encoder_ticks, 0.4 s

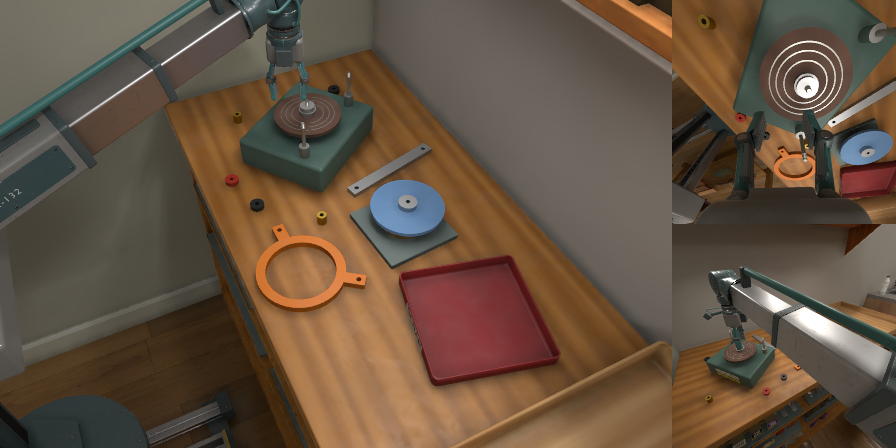R joints -15 102 154 154 0 -102 -49, 772 200 177, -1 0 -100, 90 -44 0, 48. Torso joints 614. Base. Camera 419 -774 916, 28 60 -75, 90 -44 -1
1872,3210,154,154,2048,882,1495,48,614,0,0,2048

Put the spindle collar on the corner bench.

1876,3189,173,173,2047,905,1491,48,614,0,0,2048
